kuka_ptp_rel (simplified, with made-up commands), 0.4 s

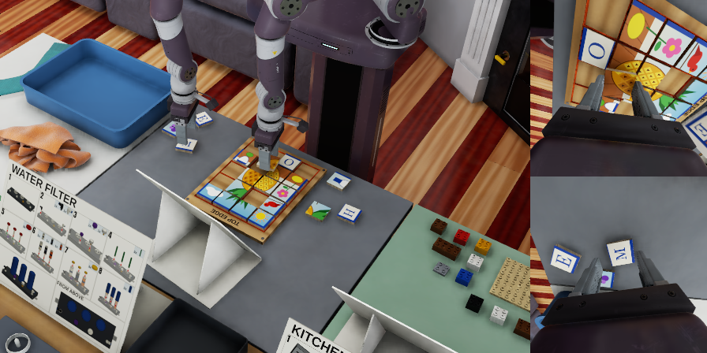R joints 15 65 26 101 -1 -11 57, 335 -261 51, 0 0 -100, 95 32 0, 62. L joints -39 55 42 85 1 -2 -40, 298 -6 58, -1 1 -100, 98 20 -1, 50. Torso joints 812. Base. Camera 1512 750 1389, -60 -38 -70, -56 83 3

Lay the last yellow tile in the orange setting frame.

R: PTP_REL {A1 -0.05, A2 0.02, A3 0.01, A4 -0.01, A5 0.10, A6 -0.01, A7 -0.04}
L: PTP_REL {A1 -2.61, A2 2.60, A3 -4.27, A4 0.54, A5 -6.36, A6 0.61, A7 -0.63}
L: GRIP(46.0)
